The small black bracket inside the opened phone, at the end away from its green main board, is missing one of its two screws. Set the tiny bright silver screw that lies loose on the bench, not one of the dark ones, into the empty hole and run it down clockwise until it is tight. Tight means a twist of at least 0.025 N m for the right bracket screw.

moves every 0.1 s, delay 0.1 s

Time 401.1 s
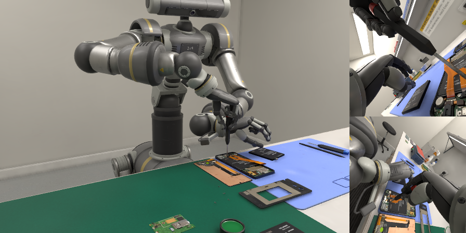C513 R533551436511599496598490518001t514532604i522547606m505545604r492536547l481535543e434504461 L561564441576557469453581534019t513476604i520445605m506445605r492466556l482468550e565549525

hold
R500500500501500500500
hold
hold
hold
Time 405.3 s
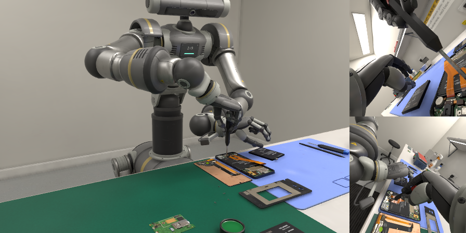C513 R532552432513598516594482528001t514533604i521547606m505545605r492536547l481535543e442508459 L561564441576557469453581534019t513476604i520445605m506445605r492466556l482468550e565549525

R494502503497500495500
R494503502497501495500
R496503502499505497500
R498502501500508499500
R500502500501510501500t499510496
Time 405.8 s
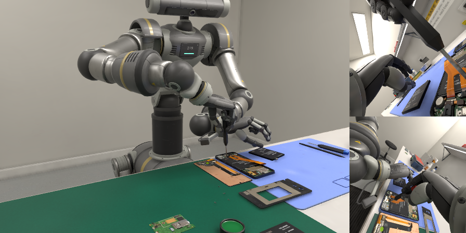C513 R530552433521597512594476524001t514533604i521547606m505545605r492536547l481535543e436510462 L561564441576557469453581534019t513476604i520445605m506445605r492466556l482468550e565549525

R500502500501510501500
R499502501501510501500e492494501
R499502501502510501500
R500502500501506501500
hold
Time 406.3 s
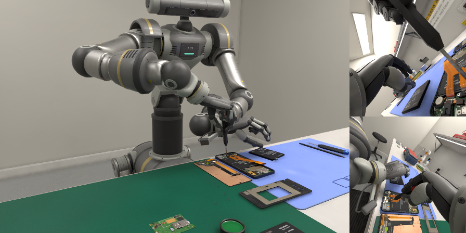C513 R530552433522597510597478507001t514532604i521547606m505545605r492536547l481535543e431508463 L561564441576557469453581534019t513476604i520445605m506445605r492466556l482468550e565549525

hold
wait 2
R501502500500500502500
R502501500499500504500
R504501500499500504500
R504500500499499504500
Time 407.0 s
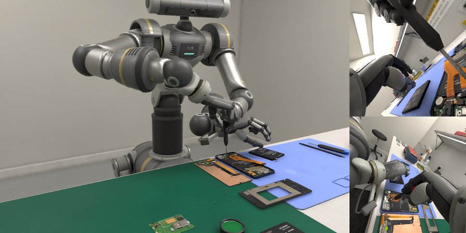C513 R530552433518598509598481507001t514532604i521547606m505545605r492536547l481535543e432507462 L561564441576557469453581534019t513476604i520445605m506445605r492466556l482468550e565549525

R502501500499494502500
R500501499499489500500
R500501500499489499500
R500501500499493499500
R500501500500502500500
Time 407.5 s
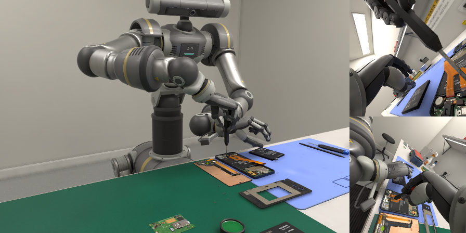C513 R531552432516598509597483519001t514532604i521547606m505545605r492536547l481535543e436507461 L561564441576557469453581534019t513476604i520445605m506445605r492466556l482468550e565549525

R500501500501508501500
R500501500500501500500
R500501500500493499500m500495497
R500501500500496500500
R500501500500502501500
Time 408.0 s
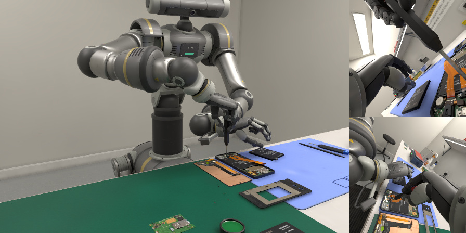C513 R531552432516598510596482521001t514532604i521547606m505545605r492536547l481535543e436508461 L561564441576557469453581534019t513476604i520445605m506445605r492466556l482468550e565549525

R500500500500503500500
R500501500500502500500
R500501500
hold
hold
R500501499500504501500e498495500
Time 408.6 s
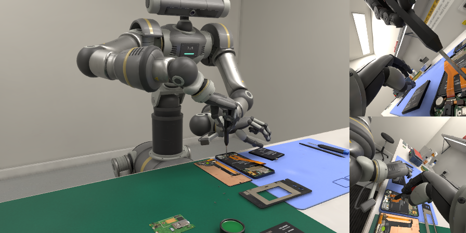C513 R531552433516598509597483518001t514532604i521547606m504545604r492536547l481535543e435508461 L561564441576557469453581534019t513476604i520445605m506445605r492466556l482468550e565549525

R500500499500507501500e496494500
R500500500500500500500
R500501499500493499500
R500501499500498500500
R500500500500506501500
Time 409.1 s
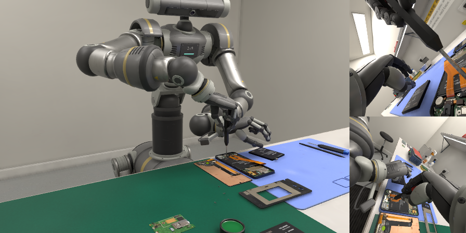C513 R531552432516598509597483517001t514532604i521547606m504545604r492536547l481535543e436507461 L561564441576557469453581534019t513476604i520445605m506445605r492466556l482468550e565549525

R499500500500502500500
R500500500500494499500
R501501500500496499500
R501500500500502500500
R499499500
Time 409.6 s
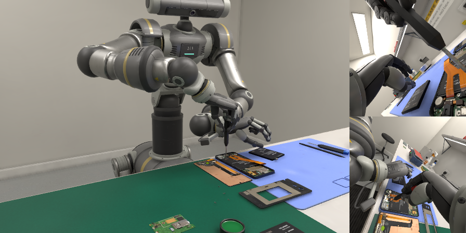C513 R531552432516598509597483518001t514532604i521547606m504545604r492536547l481535543e436507461 L561564441576557469453581534019t513476604i520445605m506445605r492466556l482468550e565549525

hold
Rt501511496
hold
hold
R500499500
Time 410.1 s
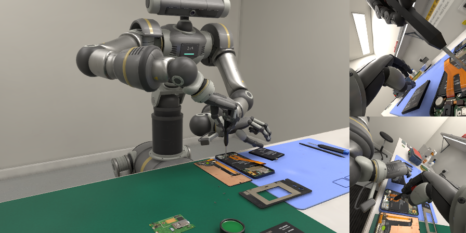C513 R531552432516598509597483516001t514532604i521547606m504545604r492536547l481535543e435507461 L561564441576557469453581534019t513476604i520445605m506445605r492466556l482468550e565549525

R500499500
R501498503498500501500
R503499505495500502500
R503499506494501502500
R503500506494500502500
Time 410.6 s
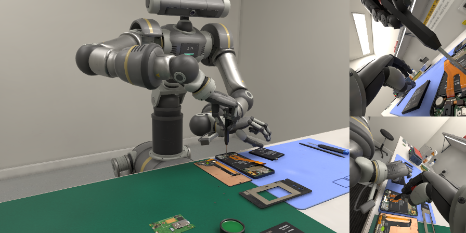C513 R532551433514599504598486516001t514532604i521547606m504545604r492536547l481535543e435506461 L561564441576557469453581534019t513476604i520445605m506445605r492466556l482468550e565549525

R503500506494500502500e500492499
R503500506495500502500
R502500504497500502500
R501501502499500501500
hold
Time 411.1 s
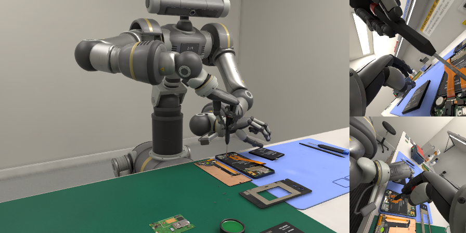C513 R533551436510599496598491517001t514532604i521547606m504545604r492536547l481535543e434503461 L561564441576557469453581534019t513476604i520445605m506445605r492466556l482468550e565549525

hold
hold
R500502501e501522503 L499501500e488513509
R500509503501499502500e506556510 L499501499e465532525
R499504500500500501500e513569515 L500502500e449537531
R497501496500501500500e513553514 Le458523523
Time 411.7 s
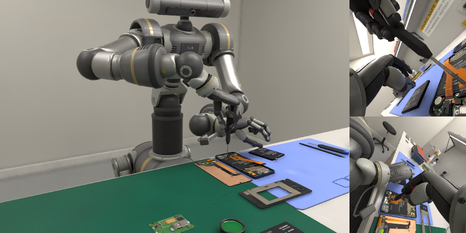C513 R534552437510599497598491518001t514532604i521547606m504545604r492536547l481535543e436514462 L560564440575558469452581534019t513476604i520445605m506445605r492466556l482468550e558555530

Re507525508 L502501500
hold
hold
hold
R500500500 L500498501
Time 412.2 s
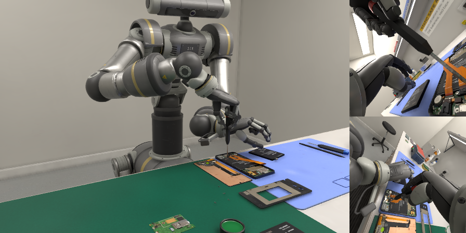C513 R533551436510599496598490517001t514532604i521547606m504545604r492536547l481535543e439527466 L561565441576557469453581534019t513476604i520445605m506445605r492466556l482468550e548561536

R500499500 L501497501
L501498501500500499500
R499499499
hold
R499500500
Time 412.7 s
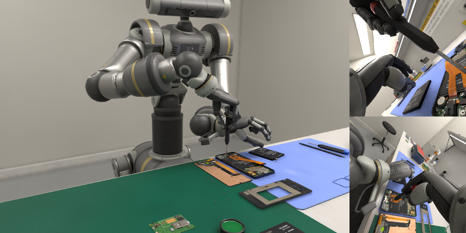C513 R533551436510599497598491517001t514532604i521547606m504545604r492536547l481535543e439527466 L561564441576557469454582534019t513476604i520445605m506445605r492466556l482468550e548561536

Rt499510497
R500500500
hold
hold
hold
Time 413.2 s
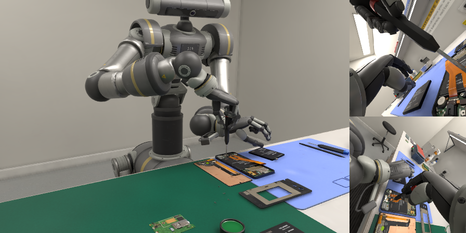C513 R532551436510599497598491517001t514532604i521547606m504545604r492536547l481535543e439527466 L561564441576557469454582534019t513476604i520445605m506445605r492466556l482468550e548561536

hold
hold
L499499500
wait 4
R501501500501500501500
hold
R502500500501500501500
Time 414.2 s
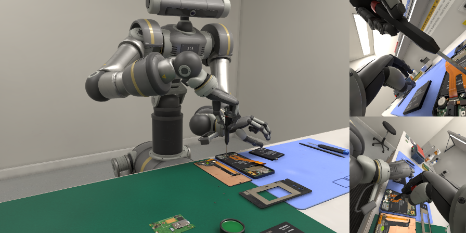C513 R532551436510599497598491517001t514532604i521547606m504545604r492536547l481535543e439527466 L561563441576557469454582534019t513476604i520445605m506445605r492466556l482468550e548561536

hold
hold
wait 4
R500501501
R500501501500503500500
R500500500501505500500
